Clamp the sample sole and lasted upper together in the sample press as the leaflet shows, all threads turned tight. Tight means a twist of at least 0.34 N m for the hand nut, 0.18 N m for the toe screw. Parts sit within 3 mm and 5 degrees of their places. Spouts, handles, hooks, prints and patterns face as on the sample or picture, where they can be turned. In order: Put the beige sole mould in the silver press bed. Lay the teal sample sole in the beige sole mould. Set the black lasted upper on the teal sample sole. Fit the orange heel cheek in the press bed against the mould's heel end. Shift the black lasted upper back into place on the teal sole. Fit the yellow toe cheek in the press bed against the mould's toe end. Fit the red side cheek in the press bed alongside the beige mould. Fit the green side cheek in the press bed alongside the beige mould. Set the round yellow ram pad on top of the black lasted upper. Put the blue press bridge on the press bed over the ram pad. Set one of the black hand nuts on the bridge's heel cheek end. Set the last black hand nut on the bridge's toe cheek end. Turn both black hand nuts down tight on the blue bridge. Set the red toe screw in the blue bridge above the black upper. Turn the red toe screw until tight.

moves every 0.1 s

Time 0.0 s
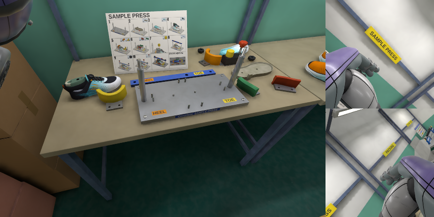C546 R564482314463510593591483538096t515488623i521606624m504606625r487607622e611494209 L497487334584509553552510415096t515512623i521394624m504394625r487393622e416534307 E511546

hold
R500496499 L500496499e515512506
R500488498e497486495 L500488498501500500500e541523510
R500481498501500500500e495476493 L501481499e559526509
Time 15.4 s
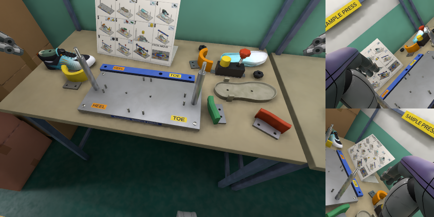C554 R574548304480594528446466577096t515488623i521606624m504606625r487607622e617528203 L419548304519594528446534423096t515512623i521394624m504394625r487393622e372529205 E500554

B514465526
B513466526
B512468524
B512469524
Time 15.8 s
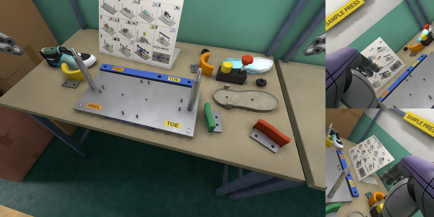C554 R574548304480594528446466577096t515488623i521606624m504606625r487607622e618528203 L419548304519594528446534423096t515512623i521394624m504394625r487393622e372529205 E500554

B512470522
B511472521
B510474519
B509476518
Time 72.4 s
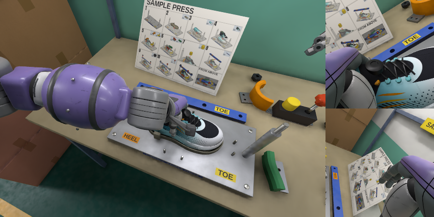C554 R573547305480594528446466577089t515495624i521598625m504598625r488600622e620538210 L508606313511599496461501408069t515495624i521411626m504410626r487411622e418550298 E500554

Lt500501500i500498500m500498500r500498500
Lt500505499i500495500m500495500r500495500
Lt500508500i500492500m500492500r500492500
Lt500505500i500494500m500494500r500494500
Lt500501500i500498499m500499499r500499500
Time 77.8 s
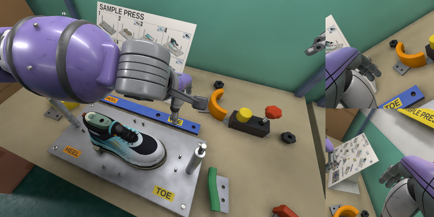C554 R573547305480594528446466577089t515495624i521598625m504598625r488600622e620538209 L508585313511599496461501408079t515500624i521407625m504406626r487406622e417537300 E500554

B502489500
B502490500
B503489500
B503489499
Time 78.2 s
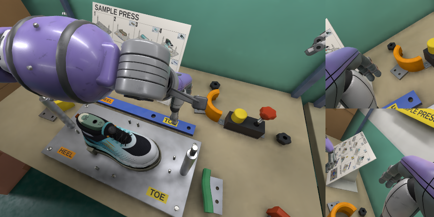C554 R573547305480594528446466577089t515495624i521598625m504598625r488600622e620538210 L509585313511599496461501408079t515500624i521407625m504406626r487406622e417537300 E500554

B503489499
B503489500
B503489500
B503489500
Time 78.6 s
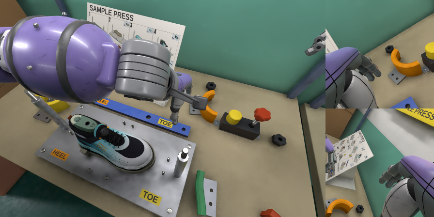C554 R573547305480594528446466577089t515495624i521598625m504598625r488600622e620538209 L508585313511599496461501408079t515500624i521407625m504406626r487406622e417537300 E500554

B503490500
B503490500
B502491500
B502491500
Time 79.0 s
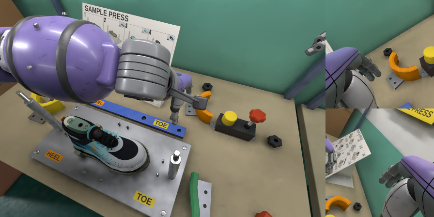C554 R573547305480594528446466577089t515495624i521598625m504598625r488600622e620538209 L508585313511599496461501408079t515500624i521407625m504406626r487406622e417537300 E500554

B502492500
B502492500
B502493500
B502494500
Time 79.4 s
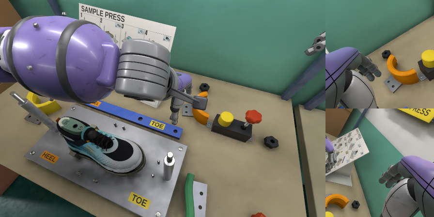C554 R573547305480594528446466577089t515495624i521598625m504598625r488600622e620538209 L508585313511599496461501408079t515500624i521407625m504406626r487406622e417537300 E500554

B502495500
B501495500
hold
B500497500
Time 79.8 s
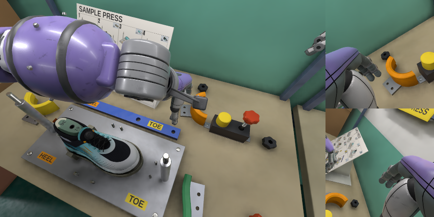C554 R573547305480594528446466577089t515495624i521598625m504598625r488600622e620538210 L508585313511599496461501408079t515500624i521407625m504406626r487406622e417537300 E500554

hold
hold
hold
hold
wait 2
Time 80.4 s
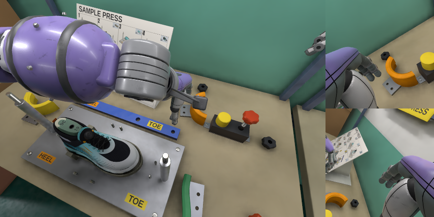C554 R573547305480594528446466577089t515495624i521598625m504598625r488600622e620538210 L508585313511599496461501408079t515500624i521407625m504406626r487406622e418537300 E500554

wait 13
Rt501508500i500494500m500492500r500493500
Rt502513500i500482502m500484500r500482501
Ri501483501m499488502r498482501
Ri502488502m499491503r498485501
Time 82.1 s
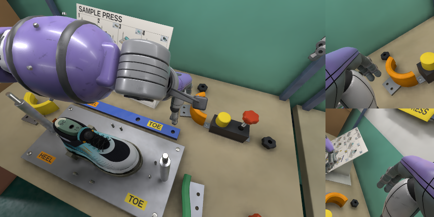C554 R573547305480594528446466577064t517506624i521583627m503585626r487584623e620538210 L508585313511599496461501408079t515500624i521407625m504406626r487406622e418537300 E500554

Ri501489500m500491502r499487500
Ri500489500m500489501r501487500
Ri499487499m500487499r501487499
Ri499489499m500487499r501488499
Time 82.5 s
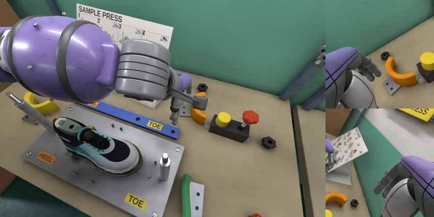C554 R573547305480594528446466577049t517508624i522570627m503573628r487568623e620538210 L508585313511599496461501408079t515500624i521407625m504406626r487406622e418537300 E500554

Ri499489499m501487498r501492499
Ri499491499m501488498
hold
hold
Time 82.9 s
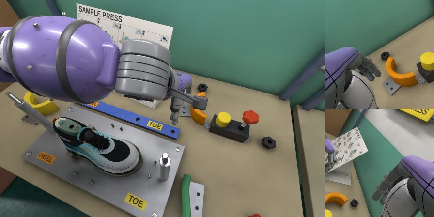C554 R573547305480594528446466577035t517508624i521558626m504558625r488560622e620538210 L508585313511599496461501408079t515500624i521407625m504406626r487406622e418537300 E500554

R496505503498498501500 L495497503502500499500
R490510507496496501500 L488494507504500499500
R481519514493492502500 L476489513508501498500
R473527520490488502500 L466484518510502497500
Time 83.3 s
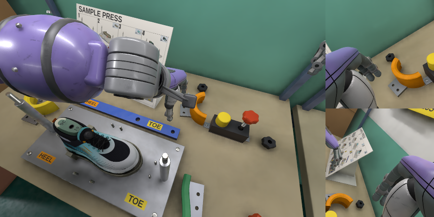C554 R569551308477595522442469575034t517508624i521557626m504557625r488560622e621535215 L504583316512599502460507408079t515500624i521407625m504406626r487406622e412536297 E500554

R468532524488486503500 L458481519511502496500
R467533525487485502500 L454480518511502496500e451490462
R466533525487485502500 L451481515510502497500
R466533525487485501500 L450482512508502498500
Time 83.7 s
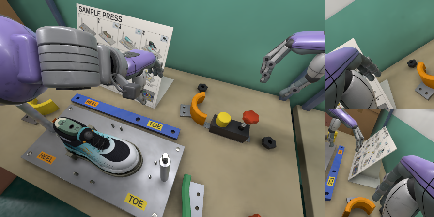C554 R556564317472596499428480566034t517508624i521557626m504557625r488560622e622529238 L486575324517597517458523412079t515500624i521407625m504406626r487406622e392533282 E500554

R467533524488485501500 L449483509505502499500
R467533524488485500500 L448483506504503499500
R468532523488485499500e473498564 L448483500503503500500
R468531523488484498500 L448482495503502500500
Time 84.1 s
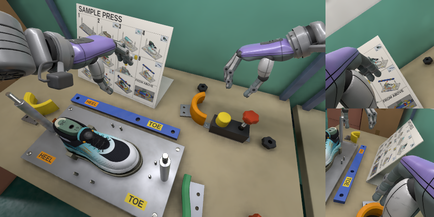C554 R543578325474593476415490552034t517508624i521557626m504557625r488560622e614528264 L465568326519596522455529415079t515500624i521407625m504406626r487406622e377530261 E500554

R469530522488484496500 L449482488502502501500
R469529521488484495500 L451482484501503501500
R470528520489485495500 L453482479501503501500
R471528520490485495500 L454481477501503501500
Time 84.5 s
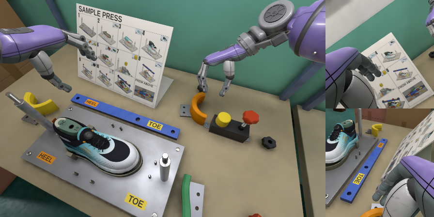C554 R531590333487588455405503532034t517508624i521557626m504557625r488560622e596531288 L445560320519595525452531418079t515500624i521407625m504406626r487406622e370529236 E500554

R473531518491486495500 L456480475501503501500
R476533516492487495500e438520533 L456479475501504501500e503507449
R485529509495492496500 L459480476502504501500e505511456
R494522504 L462481477503504501500
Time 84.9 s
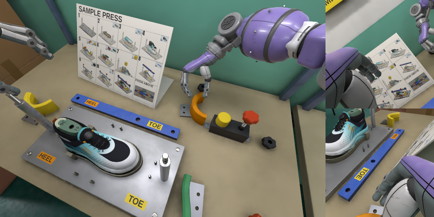C554 R522602338501583444402511514034t517508624i521557626m504557625r488560622e573540301 L427552310519594527448533421079t515500624i521407625m504406626r487406622e371532215 E500554

R501513501 L473485481502503500500
L483490488501502500500
L492496495
hold
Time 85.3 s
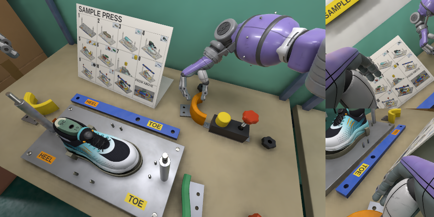C554 R522605339502583444402512514034t517508624i521557626m504557625r488560622e572541301 L419547304520594528446535423079t515500624i521407625m504406626r487406622e373534207 E500554

hold
hold
R500506500
R500512500 L500500500
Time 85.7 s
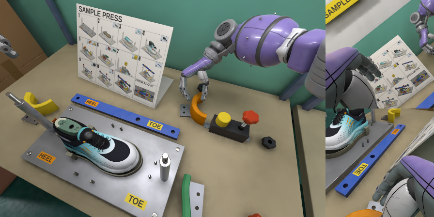C554 R522606339502583444402512514034t517508624i521557626m504557625r488560622e572542301 L419547304520594528446534423079t515500624i521407625m504406626r487406622e373534207 E500554

R500518500
R500520500
R500519500
R500514500
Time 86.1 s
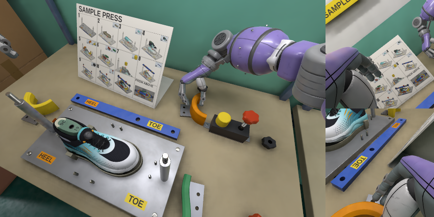C554 R522614339502583444402512514034t517508624i521557626m504557625r488560622e569547301 L419547304520594528446534423079t515500624i521407625m504406626r487406622e373534207 E500554

R500507500
hold
hold
hold
Rt500511501i500493497m500492496r500493497
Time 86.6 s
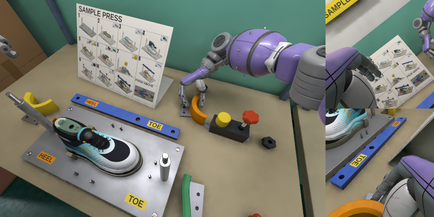C554 R522615339502583444402512514034t517508624i521557625m504556625r488560622e568548301 L419547304520594528446534423079t515500624i521407625m504406626r487406622e373534207 E500554

Rt500509501
Rt500509501i500494497r500493498
Rt501510501i500496498m501497498r501495499
Rt501510501i500496498
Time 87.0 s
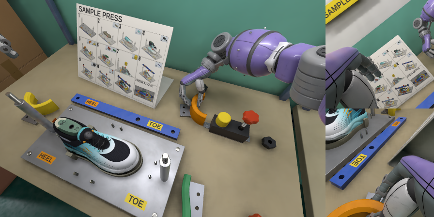C554 R522615339502583444402512514015t518519626i521549622m505549621r488551619e568548301 L419547304520594528446534423079t515500624i521407625m504406626r487406622e373534207 E500554

Rt499511500i500495497m500499498
Rt498515499i499494497m500498498
Rt497518497i499492496m500497497
Rt498518497m500495497
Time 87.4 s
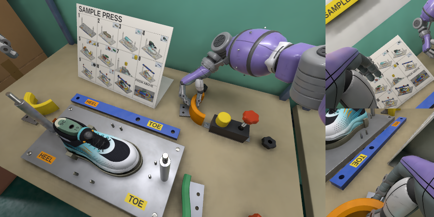C554 R522615339502583444402512514013t517522627i521550622m504550621r488550618e568548301 L419547304520594528446534423079t515500624i521407625m504406626r487406622e373534207 E500554

Rt498519497i499492496m500494496
Rt499519496m501493496
hold
R500500500t498513498i501495498m500498499
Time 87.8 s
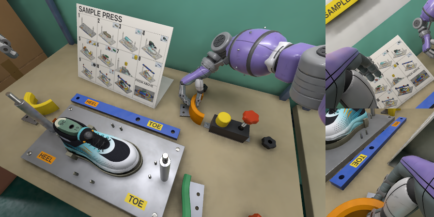C554 R522615339502583444402512514012t516524626i519550622m505550621r488550618e568548301 L419547304520594528446534423079t515500624i521407625m504406626r487406622e373534207 E500554

R500496500t498508499i501497499
R500490500
R500480501t500508499e506485501
R500473501
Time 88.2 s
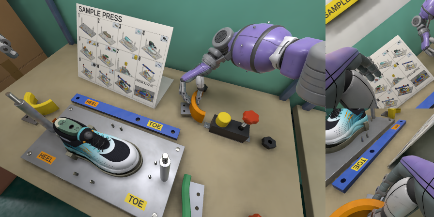C554 R522610339502583444402512514013t515523627i521551623m504551621r488550618e570545301 L419547304520594528446534423079t515500624i521407625m504406626r487406622e373534207 E500554

R500472501
R500479499
R500488500
hold
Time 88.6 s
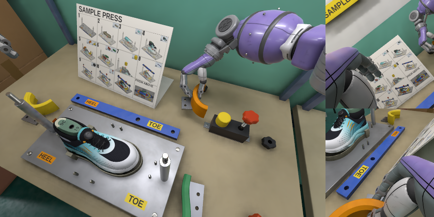C554 R522603339502583445402512514013t515524627i521551623m504551621r488550618e573540301 L419547304520594528446534423079t515500624i521407625m504406626r487406622e373534207 E500554

hold
hold
B500501499
B499504496
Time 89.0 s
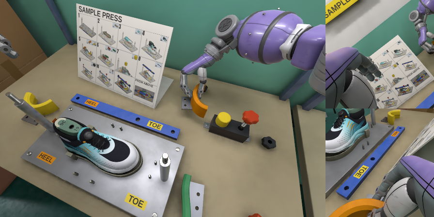C554 R522603339502583444402512514013t515524627i521551623m504551621r488550618e572540301 L419547304520594528446534423079t515500624i521407625m504406626r487406622e373534207 E500554

B497510492
B496515487
B495520483
B494525478
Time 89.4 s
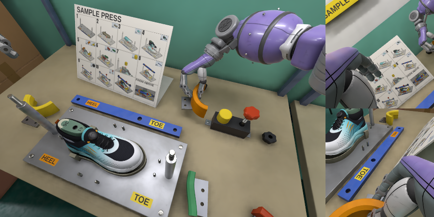C554 R522603339502583444402512514013t515524627i521551623m504551621r488550618e573540302 L419547304520594528446534423079t515500624i521407625m504406626r487406622e374534206 E500554

B493529475
B492532471
B492535470
R500499500 B492538467
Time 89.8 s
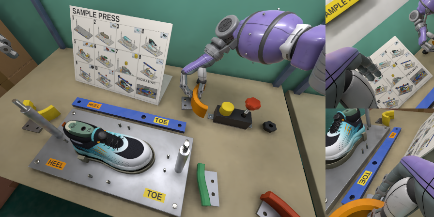C554 R522603339502583444402512514013t515524627i521551623m504551621r488550618e573540302 L419547304520594528446534423079t515500624i521407625m504406626r487406622e375534206 E500554

B491539466
B491539465
B491540465
B491539465
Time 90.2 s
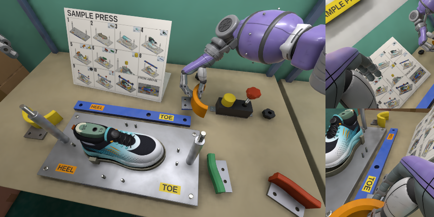C554 R522603339502583444402512514013t515524627i521551623m504551621r488550618e573540303 L419547304520594528446534423079t515500624i521407625m504406626r487406622e375534206 E500554

R499500500500499500500 B491538467
R500500500 B491536468
B492534471
B493530474
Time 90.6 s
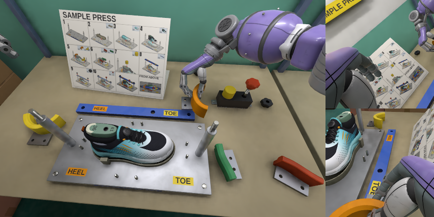C554 R522603339502583445402512513013t515524627i521551623m504551621r488550618e573540302 L419547304520594528446534423079t515500624i521407625m504406626r487406622e375534207 E500554

B494525478
B495521481
B496517485
B497512490
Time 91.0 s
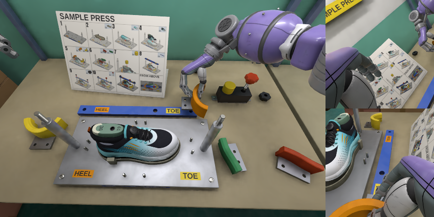C554 R522603339502583445402512513013t515524627i521551623m504551621r488550618e573540302 L419547304520594528446534423079t515500624i521407625m504406626r487406622e374534207 E500554

B498506495
hold
hold
hold
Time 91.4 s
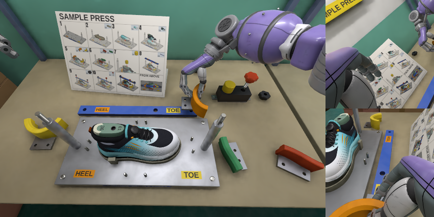C554 R522603339502583444402511513013t515524627i521551623m504551621r488550618e572540301 L419547304520594528446534423079t515500624i521407625m504406626r487406622e373534207 E500554

hold
hold
R500492500
R498483499
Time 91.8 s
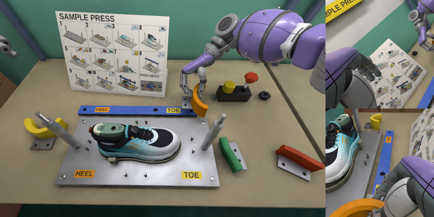C554 R522601339502583444402512513013t515524627i521551623m504551621r488550618e573540301 L419547304520594528446534423079t515500624i521407625m504406626r487406622e373534207 E500554

R492469497
R484459493500500499500
R475455489e503474501
R467458485499499499500e497472501
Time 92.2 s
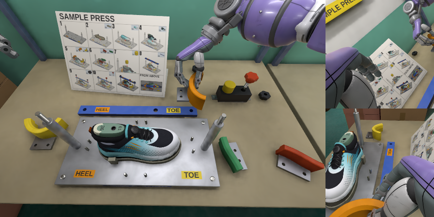C554 R514585335503583445402513513013t515523627i521551623m504551621r488550618e575532301 L419547304520594528446534423079t515500624i521407625m504406626r487406622e373534207 E500554

R461460482499499498500
R458464481499499498500
R454472479499499498500
R450482478499499498500e477486506
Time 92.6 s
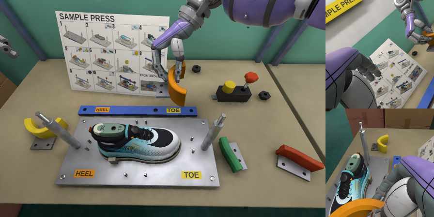C554 R497572327507582444402516511013t515523627i521551623m504551621r488550618e570523302 L419547304520594528446534423079t515500624i521407625m504406626r487406622e373534207 E500554

R448491476e472488508
R447496476500500498500
R447500476499500498500
R448499477499499498500e465503506
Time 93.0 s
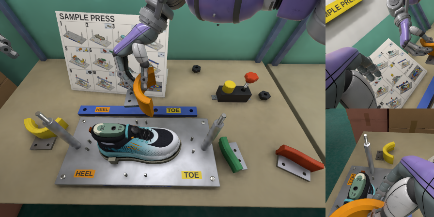C554 R476571318510582443402519510013t515523627i521551623m504551621r488550618e558519305 L419547304520594528446534423079t515500624i521407625m504406626r487406622e373534207 E500554

R447500476499499498500e462505505
R447498476500499498500e458500503
R446496475500499498500e455497500
R447495476500499498500e455499497
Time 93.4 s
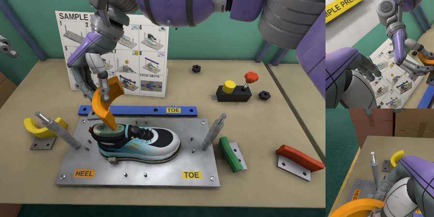C554 R454570308514581443403523508013t515523627i521551623m504551621r488550618e541520306 L419547304520594528446534423079t515500624i521407625m504406626r487406622e373534207 E500554

R450502478500500498500e456515497
R457516481499500498500e461529496
R472534488e475536496
R487548494e487540497
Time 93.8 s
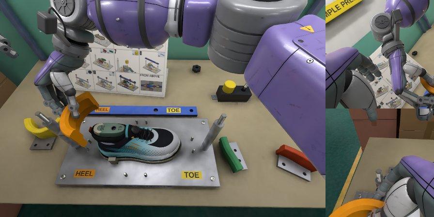C554 R439579301516580442404525508013t515524627i521551623m504551621r488550618e525529305 L419547304520594528446534423079t515500624i521407625m504406626r487406622e373534207 E500554

R498555499e496542497
R501550500
R500539500501500500500
R500525500
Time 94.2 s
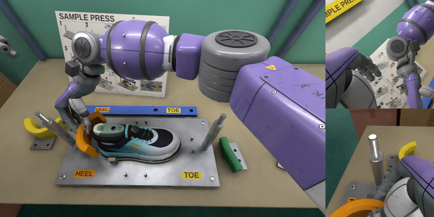C554 R439597300516580442403525507013t515524627i521551623m504551621r488550618e524543303 L419547304520594528446534423079t515500624i521407625m504406626r487406622e373534207 E500554

R500511500
hold
hold
hold
hold
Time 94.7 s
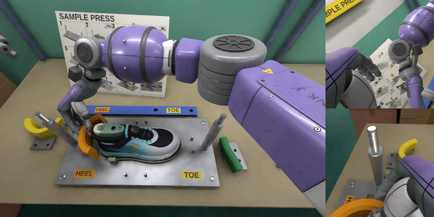C554 R439599301516580443403525508013t515524627i521551623m504551621r488550618e523545303 L419547304520594528446534423079t515500624i521407625m504406626r487406622e373534207 E500554

R500504500499500500500
R501508501
R501510500498500500500
R500510500
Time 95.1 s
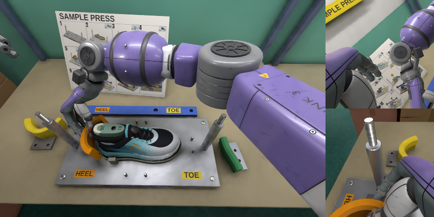C554 R439602301516579441403525507013t515523627i521551623m504551621r488550618e523547302 L419547304520594528446534423079t515500624i521407625m504406626r487406622e373534207 E500554

R500509500
R500507500
R501506500
R501506500
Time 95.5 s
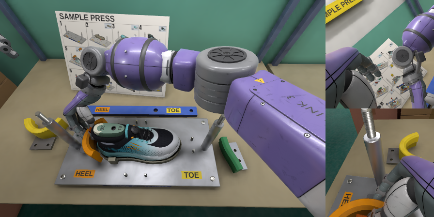C554 R439605301516579441403525507013t515523627i521551623m504551621r488550618e522549301 L419547304520594528446534423079t515500624i521407625m504406626r487406622e373534207 E500554

R501505500
R501505500
R500503500
hold
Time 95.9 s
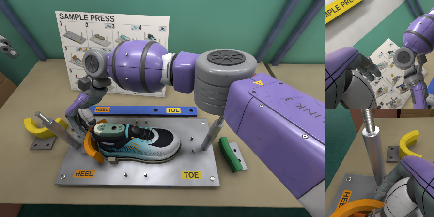C554 R439607301516579441403525507013t516523627i521551623m504551621r488550618e522550301 L419547304520594528446534423079t515500624i521407625m504406626r487406622e373534207 E500554

hold
Ri500497499m500498499 Lt501492501i500507500m500507500r500507500
Lt501492500i500518500m500515500r500517500
Li502511502m499510503r498514501
